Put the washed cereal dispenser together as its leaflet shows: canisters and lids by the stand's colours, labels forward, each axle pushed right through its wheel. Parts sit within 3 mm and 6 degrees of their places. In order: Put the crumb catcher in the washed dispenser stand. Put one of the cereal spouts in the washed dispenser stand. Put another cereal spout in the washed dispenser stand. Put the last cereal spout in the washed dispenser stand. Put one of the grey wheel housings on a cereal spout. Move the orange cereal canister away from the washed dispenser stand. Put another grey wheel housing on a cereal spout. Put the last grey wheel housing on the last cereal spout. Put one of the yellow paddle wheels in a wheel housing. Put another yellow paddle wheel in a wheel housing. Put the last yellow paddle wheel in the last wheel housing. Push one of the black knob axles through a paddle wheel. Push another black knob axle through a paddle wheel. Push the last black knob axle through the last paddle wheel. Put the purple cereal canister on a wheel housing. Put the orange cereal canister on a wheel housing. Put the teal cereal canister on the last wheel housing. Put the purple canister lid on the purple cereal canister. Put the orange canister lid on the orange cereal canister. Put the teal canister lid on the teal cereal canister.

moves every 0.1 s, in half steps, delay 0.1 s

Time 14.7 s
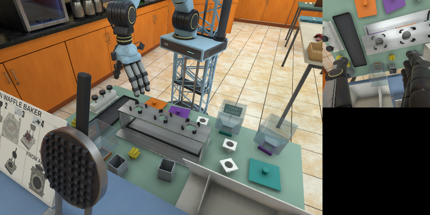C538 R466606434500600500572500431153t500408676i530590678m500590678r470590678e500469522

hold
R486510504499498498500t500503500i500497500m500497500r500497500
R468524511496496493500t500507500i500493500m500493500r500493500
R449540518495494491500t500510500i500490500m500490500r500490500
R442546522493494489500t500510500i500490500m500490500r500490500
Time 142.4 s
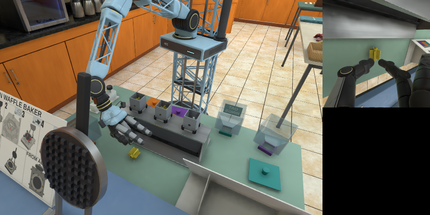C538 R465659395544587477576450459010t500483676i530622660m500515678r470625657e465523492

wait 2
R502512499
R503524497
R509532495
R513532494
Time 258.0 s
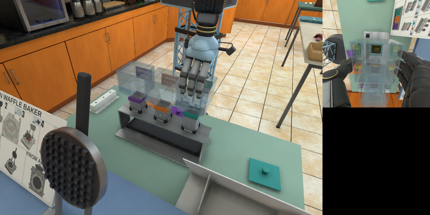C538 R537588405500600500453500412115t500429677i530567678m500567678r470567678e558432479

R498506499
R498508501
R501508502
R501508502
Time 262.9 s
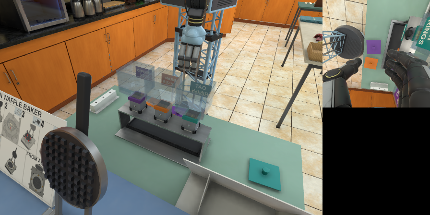C538 R537597461500600500462500407067t500448676i530538678m500538678r470538678e545417490

R482606526t500512500i500498500
R482606519t500502500i500497500
R483608515500498500500t500507498i500495499m500494499r500495499
R485608512t500503500i500500499m500499500r500500499
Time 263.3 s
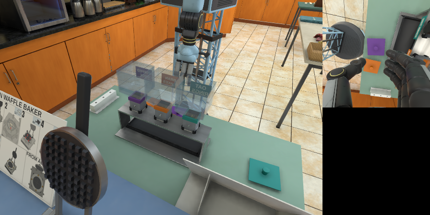C538 R533620466500600501464501407053t500459676i530534678m500535678r470534678e534435475

R486608510498496499500t500503500i500500499m500499500r500499500
R486608508t500508499i500498500m500498500r500498500
R487606506t500502500i500501501m500502500r500502500
R493594504m500502500r500502500e467598470
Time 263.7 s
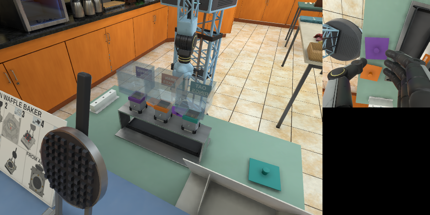C538 R530645469500600501466501406044t500464676i530532677m500532678r470532678e522463462

R496576501e478582479
R496550501e486554487
R498528501500498500500i500501500e490532494
R500514500
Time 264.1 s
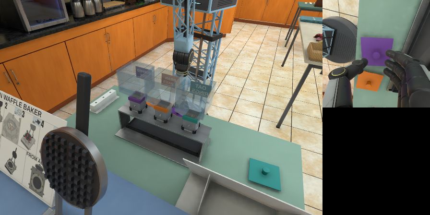C538 R529659469500600500466500406047t500464676i530533678m500534678r470534678e519475459

R501510502
hold
R500500500
hold
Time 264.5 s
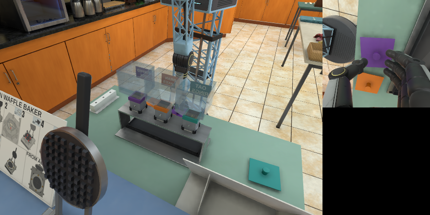C538 R529661469500600500467501406047t500464676i530534678m500534678r470534678e519477459

hold
R501516502
R503530503498500501500
R503542503
R502542501t500502500i500498500m500498500r500499500
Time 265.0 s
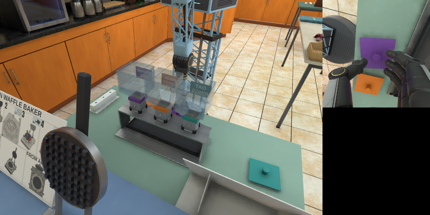C538 R529665469500600500467500406047t500464676i530534678m500534678r470534678e518482458

R500538500i500499500m500499500
R500530500t500507498i500496499m500496499r500497499
R498518501t500502500i500498500m500498500r500498500
Rt500504500i500497500m500498500r500498500
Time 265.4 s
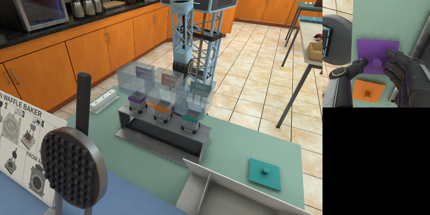C538 R530672469500600500467500406041t500468675i530532678m500532678r470532677e518489457

Rt500499501i500500501m500500501r500500501
R500498500r500500501
Rt500501500i500498500m500499500r500499500
Rt500505500i500494500m500495500r500495500
Rt500508500i500491500m500492500r500492500
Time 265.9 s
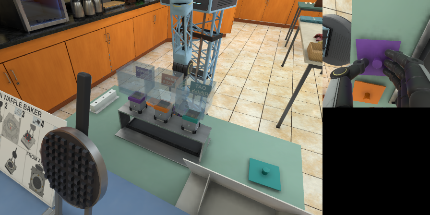C538 R529673469500600500467500406040t500468676i530530679m500531678r470531678e517489457

Rt500511500i500489500m500489500r500490500
Rt500505500i500494500m500494500r500495500
Rt500505500i500495500m500494500r500494500
Rt500502499i500498499m500497499r500499499
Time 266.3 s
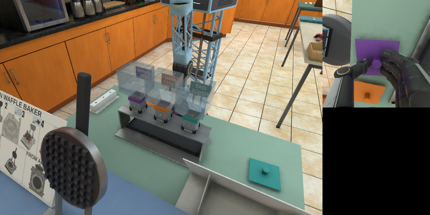C538 R529672469500600500467500406024t500476676i530520679m500524679r470522678e517489457

Rt500508497i500496498m500494498r500497499
Rt500513495i500494497m500492497r500495498
Rt500514495i500494498m500491497r500495498
Rm500489497r500495499
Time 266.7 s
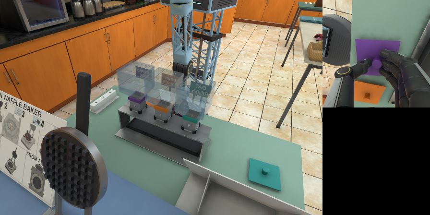C538 R529673469500600500467500406022t500478675i530516677m500524679r470519677e517489457

Rm500487496r500497499
R500496500i500498500
R500472500
R498442501t500509497
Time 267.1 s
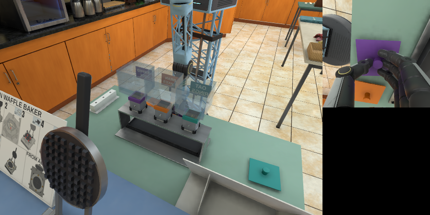C538 R530672469500600500467500406021t500480675i530512676m500525679r470514676e518487457

R494406502
R488382503500502500500t500508497i500501500
R483372505r500501501
R479376506502504499500t500507498m500488497
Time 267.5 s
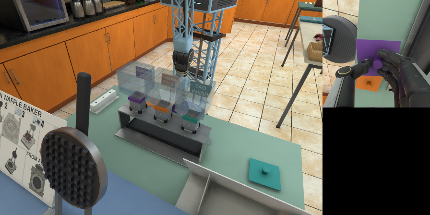C538 R528652469500600499466499406021t500480675i530511676m500525679r470514676e518464463

R476378504
R476380502502504499500i500501501
R472380503502504499500t500507498
R466380505502506499500t500506498m500489497
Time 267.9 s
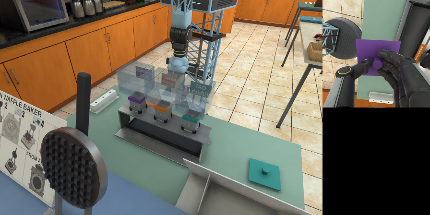C538 R524630470500600499464499407022t500480675i530512676m500525679r470515677e519445471

R461380502500506500500t500505498i500501500m500491497r500501500
R456380499501506502500
R451382497502506501500t500504498i500501500
R443382488502508499500t500505498m500490497
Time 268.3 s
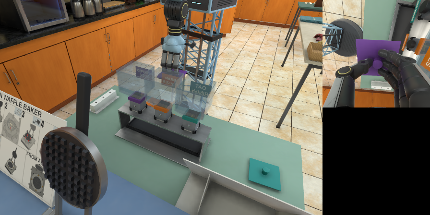C538 R516605471500600499461499408022t500479675i530513677m500524679r470516677e521422488

R430388479502508499500t500506498m500489497
R416400467502508499500t500508498i500499500r500499500
R410418450502508501500m500489497
R404444429502506501500t500509497e494498502
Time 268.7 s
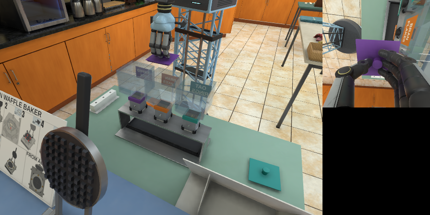C538 R503582467500600499456499410022t500479675i530514677m500524679r470516677e524406505

R404468412502504499500e483522474
R409490400t500507498m500490497
R422502403t500506498
R444512424t500505498i500501500r500501500
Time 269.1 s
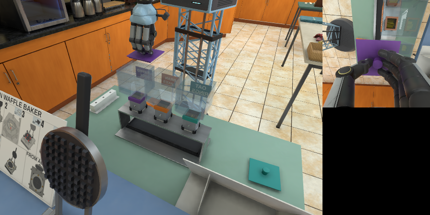C538 R481574448501600501453501412022t500480676i530513677m500524679r470515677e519411499

R468516449499500502500
R485516477t500504499m500491498
R497514495t500505498m500490497
R501510502t500506498m500489497
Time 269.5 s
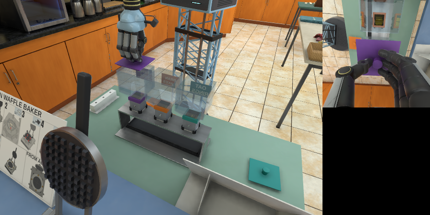C538 R475577439500600501453501412022t500479676i530513677m500524679r470516677e517416495

R501508502
R500506500
R500504500
hold
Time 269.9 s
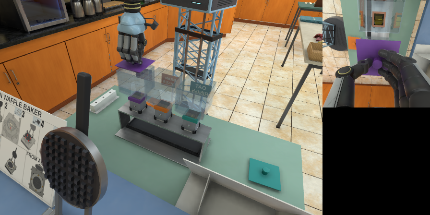C538 R475579439500600500453500412022t500479676i530514677m500524679r470516677e516417494

hold
R500500500
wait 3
R500500500
R500504500
R499508498499500498500
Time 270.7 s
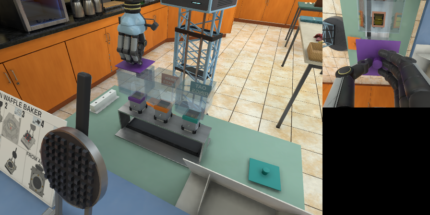C538 R475580439500600500453500412022t500479676i530514677m500524679r470516677e516417493

R498510499
R498512501
R501512502
R502510501
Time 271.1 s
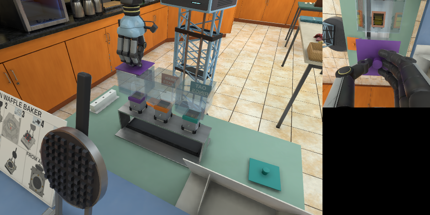C538 R475582438501600500453500412022t500479676i530514677m500524679r470516677e515418493

R500510500
R500510500
R500510500
R500508500
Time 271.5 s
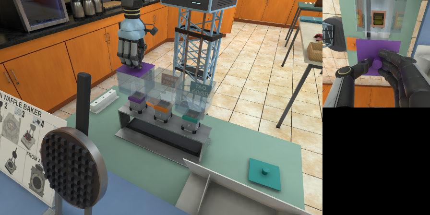C538 R475584438501600500453500412022t500479676i530514677m500524679r470516677e514420491

R501508502
R501508502500500500500
R500500500t500507498i500499500r500499500
hold
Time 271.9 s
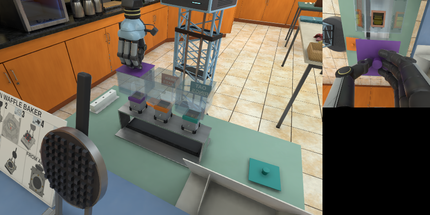C538 R475584438500600499453499412022t500479676i530514677m500523678r470516677e514420491

hold
Rm500490497
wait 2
R501502502t500504499m500494499
Rt500501500m500499500
Rt500499500i500501500m500501500r500501500
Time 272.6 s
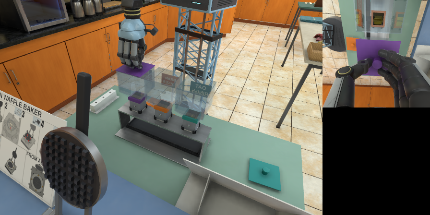C538 R475584438500600499453500412022t500479676i530513677m500524679r470515677e514420492

hold
R500494500t500499500i500502500m500501500r500502500
R500482500t500498500i500502500m500501500r500502500
R500470500t500495500i500505500m500505500r500505500
R501466502t500490500i500512501m500508500r500510501
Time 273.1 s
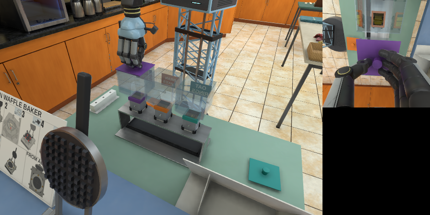C538 R475582438500600500453500412027t500477676i530515677m500526679r470517677e514419492

R501478502i500513501m500507499r500510501
Rt500495500i500510501m500502499r500508501
R498500499i500506501m500499500
Rm500497500
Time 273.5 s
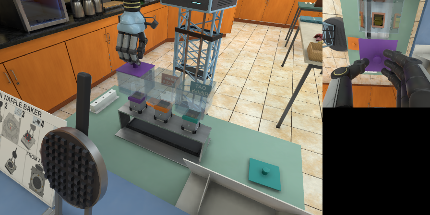C538 R475578438500600500453500412041t500468676i530528678m500532678r470528678e516416495

hold
hold
R505486526t500497500i500504500m500502500r500504501
R513474555t500495500i500505500m500504500r500506501
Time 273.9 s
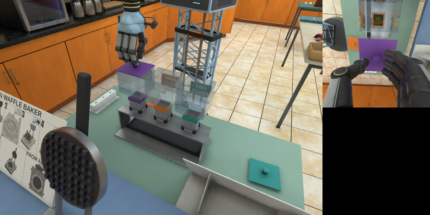C538 R475578439500600500453500412039t500468676i530529678m500530678r470529678e516416495

R523480593500502500500r500505500
R531502616500504500500
R536538619
R538566610502504499500
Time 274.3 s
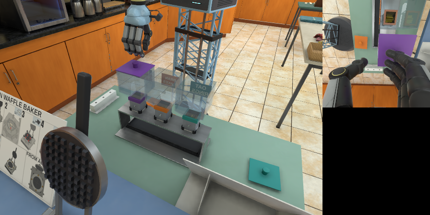C538 R481578461500600499451499413047t500464676i530534678m500534678r470534678e516407505

R538592593
R533606578502502499500
R528616565502502499500
R523622554500504500500
